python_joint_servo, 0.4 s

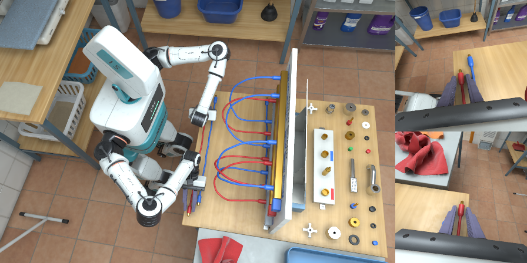R joints 104 36 -121 122 -102 103 -14, 382 -306 798, 9 -64 -77, -99 -15 1, 28. L joints 103 16 -118 117 -78 102 16, 303 205 799, -11 64 -76, 99 16 0, 28. Torso joints 250. Base. Camera 607 -512 2159, -20 38 -90, 95 31 -8
right.servo_j([1.806, 0.626, -2.114, 2.121, -1.787, 1.806, -0.252])
right.gripper.move(0.028)
left.servo_j([1.795, 0.273, -2.056, 2.038, -1.360, 1.773, 0.272])
left.gripper.move(0.028)
torso.move(0.250)
base.move(0.000, 0.000, 0.000)

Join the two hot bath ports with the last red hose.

right.gripper.move(0.000)
left.servo_j([1.793, 0.273, -2.057, 2.038, -1.361, 1.773, 0.272])
left.gripper.move(0.000)
base.move(0.000, 0.000, -0.001)
